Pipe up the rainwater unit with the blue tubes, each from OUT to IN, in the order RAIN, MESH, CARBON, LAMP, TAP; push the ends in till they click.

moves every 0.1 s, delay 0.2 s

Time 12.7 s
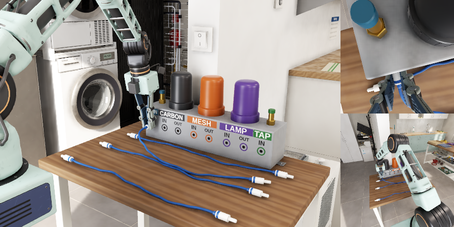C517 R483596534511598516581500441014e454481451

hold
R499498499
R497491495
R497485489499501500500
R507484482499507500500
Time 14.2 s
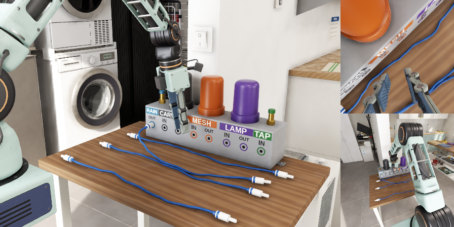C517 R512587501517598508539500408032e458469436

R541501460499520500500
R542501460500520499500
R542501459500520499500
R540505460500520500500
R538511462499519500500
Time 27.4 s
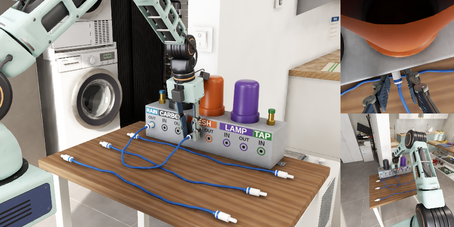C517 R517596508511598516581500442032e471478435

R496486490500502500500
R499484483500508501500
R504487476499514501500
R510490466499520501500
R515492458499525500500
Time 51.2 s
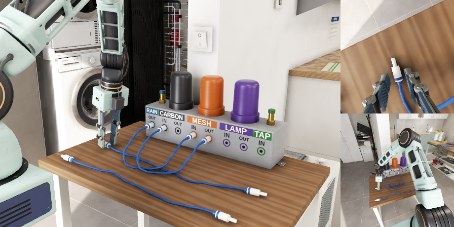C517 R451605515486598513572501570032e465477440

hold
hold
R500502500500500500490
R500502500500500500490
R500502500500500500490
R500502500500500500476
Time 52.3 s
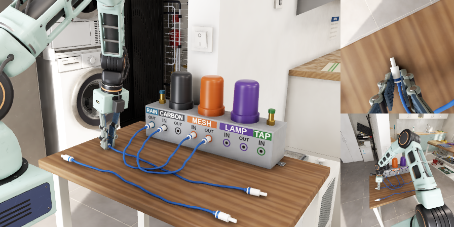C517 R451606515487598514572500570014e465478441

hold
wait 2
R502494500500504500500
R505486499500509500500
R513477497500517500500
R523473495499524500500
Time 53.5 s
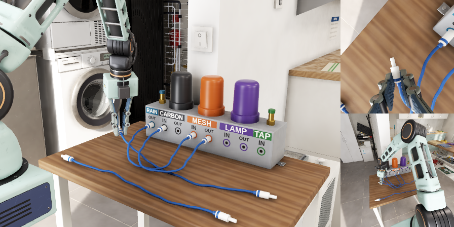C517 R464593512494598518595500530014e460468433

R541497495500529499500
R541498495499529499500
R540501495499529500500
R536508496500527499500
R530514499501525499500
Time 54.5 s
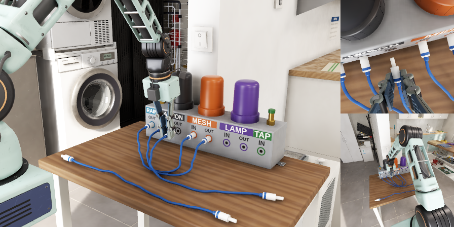C517 R500596510511598515581500442014e461472439

hold
R500501500
R502500503501499500500
R504500506
R505500507
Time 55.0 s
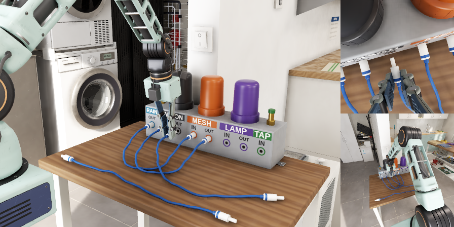C517 R500596511511598515581500441014e461473439

R505500508500500501500
R506500509
R508500511
R509501512
hold
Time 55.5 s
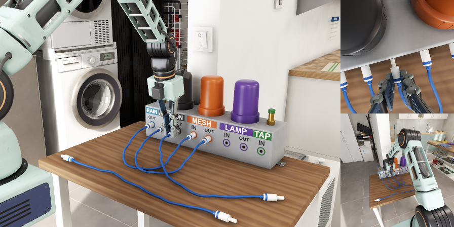C517 R502596513509599514581501442014e463475441

hold
hold
R503501504
R506500508501500499500
R510500513502500498500
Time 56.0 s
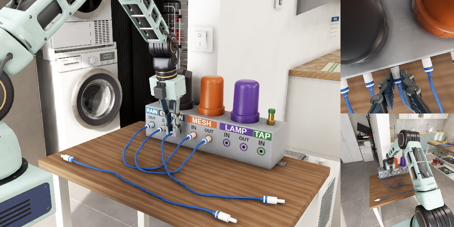C517 R504595515510598515581501441014e463477441

R513499518504500497500
R516498521505500496500
R516497522
R514496519
R509497512505500497500
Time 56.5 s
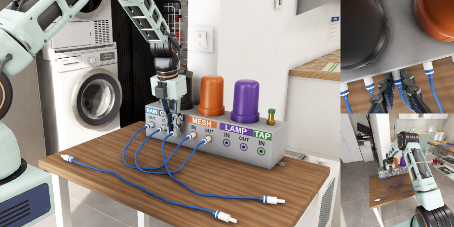C517 R505596517510599514581500442015e464479443

R504498505504500498500
R500499500503500499500
R497499496502500499500
R496499495
hold
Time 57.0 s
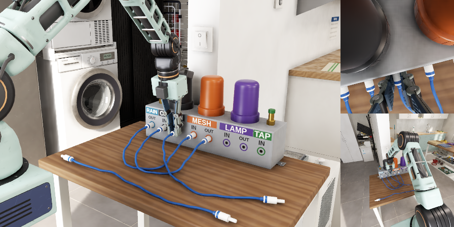C517 R505596517510598515581501442014e464478443

hold
R501498501
R505497506501500499500
R510496513503500498500
R514495519504500497500
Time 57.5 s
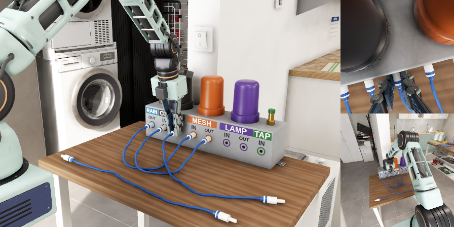C517 R505596517510598516581501442014e464478442

R515495521505500496500
R513495518
R508496512505500497500
R503498504503500498500
R499499499
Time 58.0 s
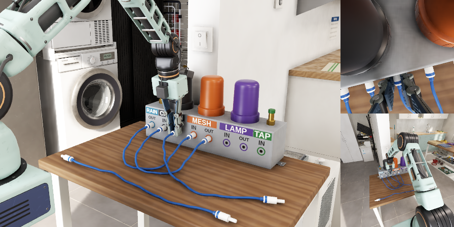C517 R505596518510598514581500442014e464480444

R496499494502500499500
R495499494
hold
hold
R499499499500500500500 B500500500
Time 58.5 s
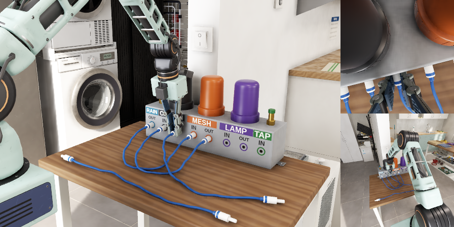C517 R505596518511598516581501442014e463477442

hold
hold
hold
R500500500
hold
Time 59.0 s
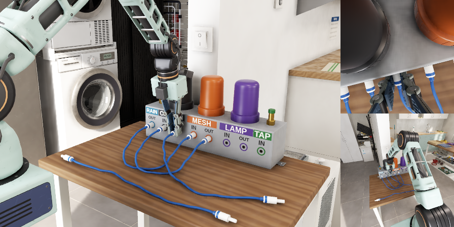C517 R505596518511598516581501442014e464477442

hold
hold
R500500500500500500518
hold
hold
hold
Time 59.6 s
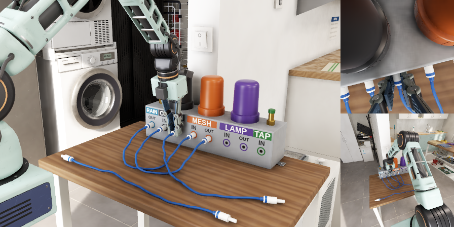C517 R505596518511598516581501442018e464478442

R499498498
R496491493499500500500
R496484486499502501500
R505483476500507501500
R517486466500513500500
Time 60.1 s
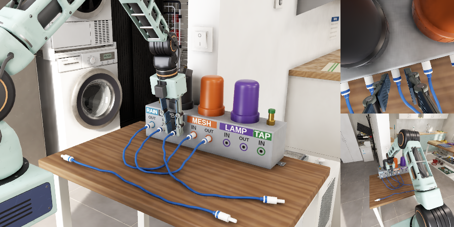C517 R504594516511598516581500441032e463476441

R526489458500517500500
R531492453500519500500
R534496449499519500500
R534499449499519500500
R534500449499520501500
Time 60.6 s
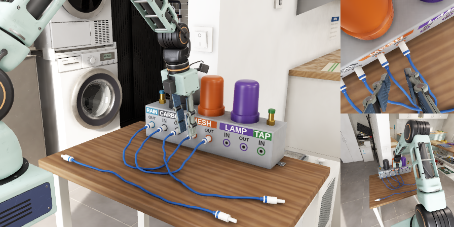C517 R516587495515598513562501421032e462467432

R534499449500520500500
R533500449500519500500
R533500449499519500500
R533501449499519500500
R533502450500520500500
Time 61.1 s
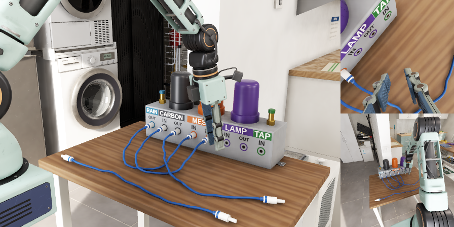C517 R534587467518598507530501405032e465464423

R533505450500520500500
R532508451499519500500
R529512456499517499500
R524513464500514499500
R517510474500510500500
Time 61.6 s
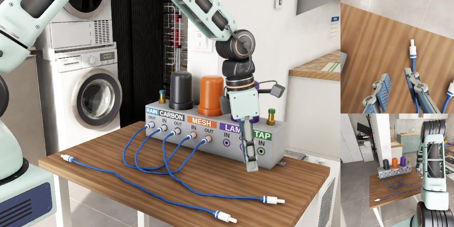C517 R552590441518598500494501400032e473467417

R512506482500507500500
R505503491499504499500
R501501498
hold
hold
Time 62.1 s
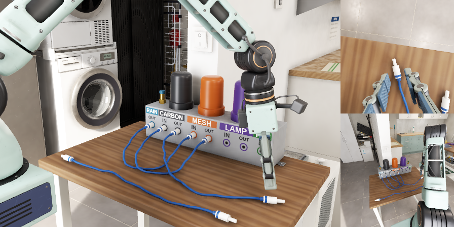C517 R559594430519598497479501402032e479471416

R501506500
R500513501
R500518501500501501500
R499518501
R500516501500501500500
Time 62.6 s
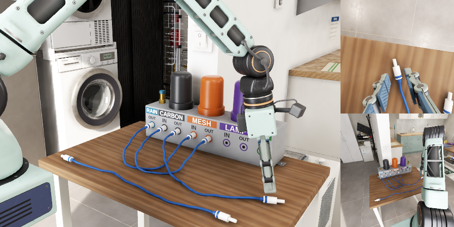C517 R559597431519598496479500402032e480473417

R499514501
R500512500
R500510500
R500506500
hold
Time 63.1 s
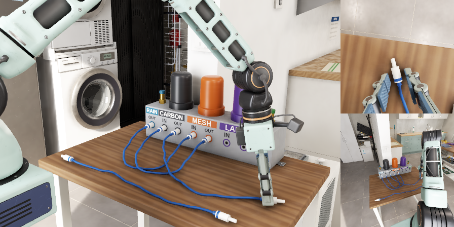C517 R559605431518598496478500402032e483477419

R500502500500500500468
hold
hold
hold
hold
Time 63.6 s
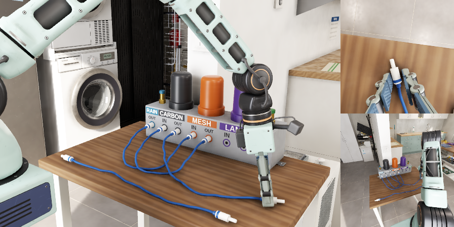C517 R559606431518598496478500402017e483478419

hold
hold
hold
hold
hold
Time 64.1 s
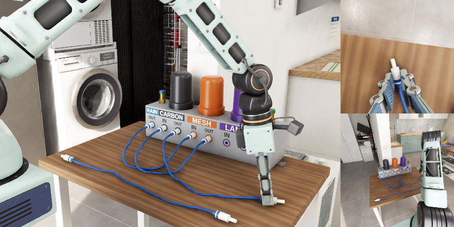C517 R559606431518598496478500402014e483478419

R499494502500497500500
R497486505500494500500
R493478513500488500500
R488475523500481500500
R484475532500477500500
R482478537500475500500
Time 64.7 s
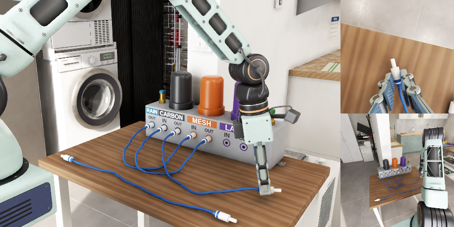C517 R557599435519598499492500400014e481474417

R480485542500474500500
R479493545500474501500
R479497547500474501500e500501502
R480498547500474500500
R480499546501473500500
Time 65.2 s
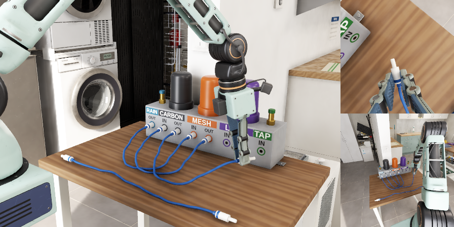C517 R546591456517598507538500407014e474468417

R480501545501474500500
R485508538500477500500
R490514531500481500500
R497513522501487501500
R502506514501494500500
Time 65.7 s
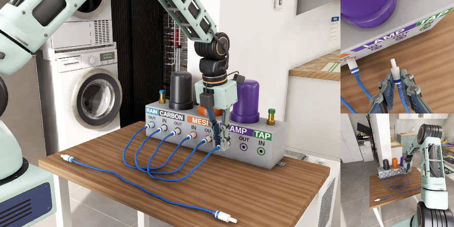C517 R536593479513598513575499434014e476471421

R503502507
hold
hold
hold
hold
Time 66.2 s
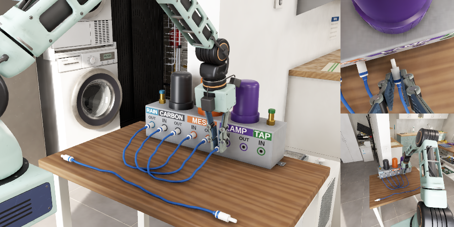C517 R537596485511598515581500441014e479476423

R503499504
R505499507500499500500
R506500509
R506501509
R506500509
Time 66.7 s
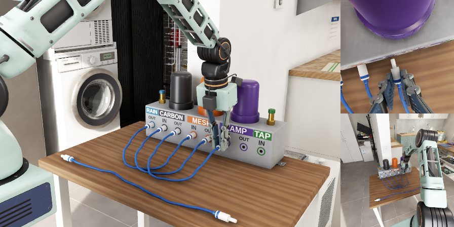C517 R538595486511598515581500442014e479477424

R507500509
R506500508
hold
hold
R507499508502500499500
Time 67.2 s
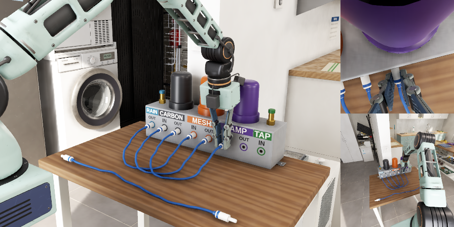C517 R540595489510598515581500442014e481480426

R510498514503500498500
R514498518504501497500
R515497521505501496500
R516496521
R515496520
R510497513504500496500
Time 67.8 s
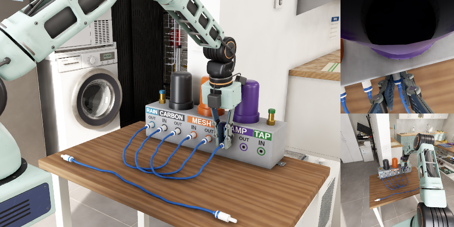C517 R541595491510598514581501441014e482482428

R504498506503500497500
R500499500
R497499496502500498500
R497499496
hold
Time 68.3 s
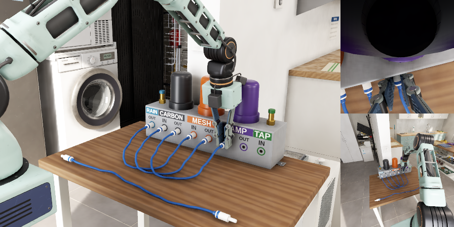C517 R541596491510598515581500442014e482481427

hold
R499499499500500500500 B500500500
hold
hold
hold
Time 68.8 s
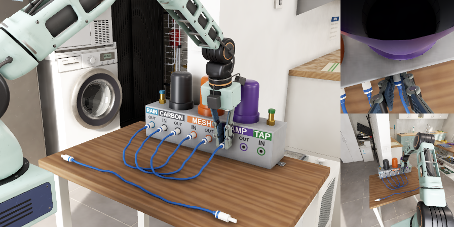C517 R541596491511598516581500442014e481481427

R500500500
hold
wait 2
R500500500500500500518
hold
hold
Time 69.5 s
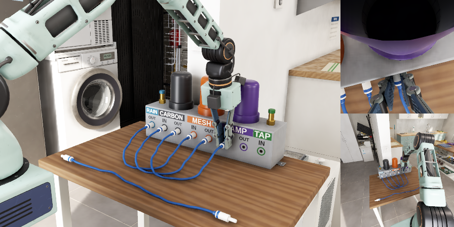C517 R541596491511598516581500442014e481481427

hold
R499498498
R496491494
R494485490500501501500
R494484484500507501500
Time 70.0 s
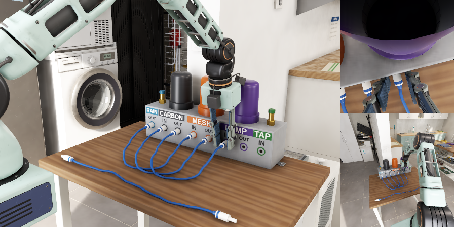C517 R541596491511598516581500442032e481480427

R495487477499515500500
R494489468499521500500
R494491461500524500500
R494494455500526501500
R494497455500527501500
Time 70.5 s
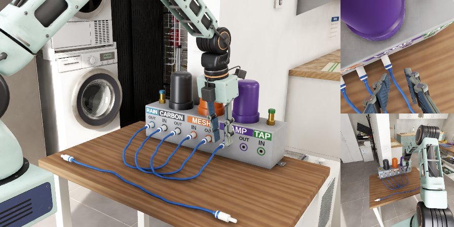C517 R538588480514598513568500427032e475471422

R494499456499527500500
R493500455499526500500
R493500454499526500500
R494500454500526501500
R493500454500527501500
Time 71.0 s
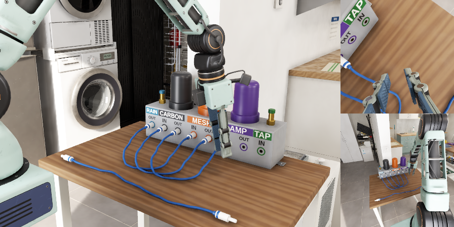C517 R535587456519598505525501403032e465461417

R493501454499527500500
R494503456499526500500
R494507456499526501500
R494511459499525501500
R494514464499523500500
